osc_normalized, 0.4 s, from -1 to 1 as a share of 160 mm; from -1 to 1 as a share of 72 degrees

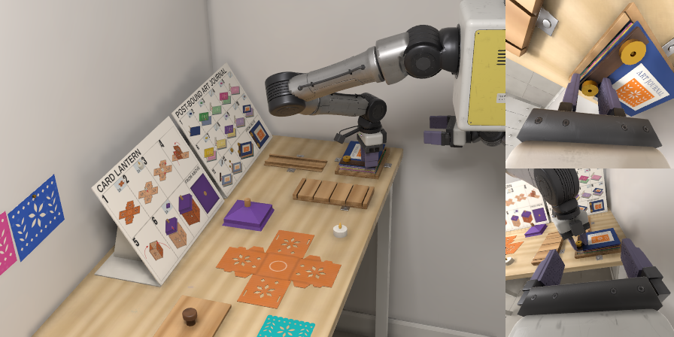R 309 182 965, 21 97 -6, 98 -21 0, 94. L 290 361 871, 0 0 -100, 95 31 0, 32. Base. Camera -1720 342 1937, 86 16 -47, 15 -99 -6

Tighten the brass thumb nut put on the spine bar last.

[0.000, 0.000, 0.000, 0.000, 0.000, 0.000, -1.00, 0.000, 0.000, 0.000, 0.000, 0.000, 0.000, 1.00, 0.000, 0.000, 0.000]
